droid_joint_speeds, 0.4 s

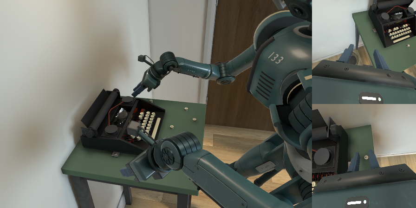R joints 32 26 -30 103 -161 77 28, 587 -190 850, 69 6 -72, 10 -99 1, 27. L joints 112 88 -116 129 -103 42 14, 444 282 944, 60 -36 -71, -52 -85 -1, 60. Torso joints 337. Base. Camera 282 700 1444, 19 -79 -58, -98 -22 -3

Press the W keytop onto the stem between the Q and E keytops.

[0.00, 0.08, -0.18, -0.08, -0.08, -0.13, 0.25, 0.76, 0.00, 0.00, 0.00, 0.00, 0.00, 0.00, 0.00, 0.46, -0.001, 0.000, 0.000, 0.000]
